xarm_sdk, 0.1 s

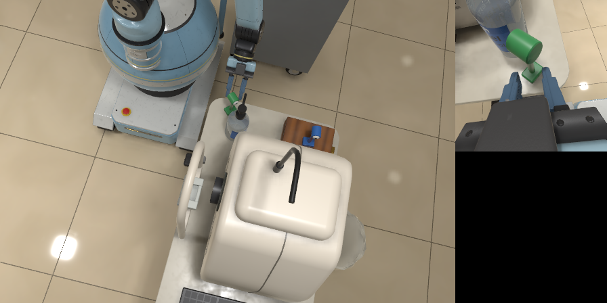R 344 395 57, 77 1 -63, 2 -100 0, 34. Camera 997 399 1355, -32 2 -95, -23 97 9
arm.set_servo_cartesian([344.3, 395.3, 56.5, 179.9, -50.8, 1.2])
arm.set_gripper_position(307)

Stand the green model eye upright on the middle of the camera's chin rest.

arm.set_servo_cartesian([365.4, 395.8, 50.4, 180.0, -50.8, 1.1])
